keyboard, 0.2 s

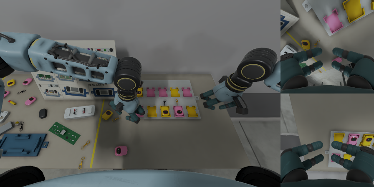R 299 438 234, 0 100 0, -100 0 -5, 17, tips 19 -17 109, 19 17 109, -19 17 109, -19 -16 109. L -56 447 202, -12 99 -4, 84 8 -54, 20, tips 19 18 109, 19 -18 109, -19 -19 109, -19 18 109. Base. Head 0 56. Camera 1320, 0 83 56, 100 0 0

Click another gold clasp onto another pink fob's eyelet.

R> d1 f1 e15 x1 L> a27 f19 s32 k5 e16 j2 x10 thumb 0 -2 0 index 0 3 0 middle 0 4 -1 ring 0 -4 -1
